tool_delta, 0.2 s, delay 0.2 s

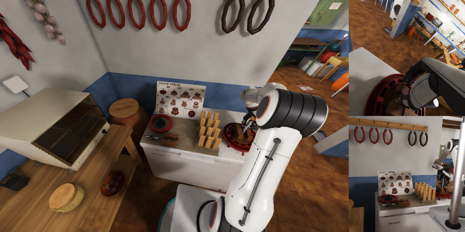R 532 655 527, -9 100 1, 98 9 -20, 38, tips 21 36 177, 34 95 178, 9 95 178, -14 58 88, -31 57 79. Base. Head 12 46. Camera 1637, 0 72 69, 100 0 0

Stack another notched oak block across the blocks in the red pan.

R497483405500500498499t500501500i500500500m500501500r500500505l500500504 E500500
